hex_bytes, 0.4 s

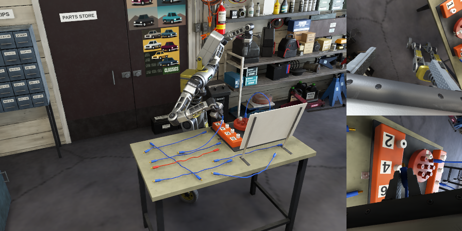R 325 972 1885, 42 75 51, 51 -66 55, 14. L 618 631 2414, 0 100 0, -42 0 -91, 110. Base. Camera 1151, -2 45 89, 100 4 0

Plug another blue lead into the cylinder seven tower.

71690A8168857E1464FFF800800800800800800000800800800
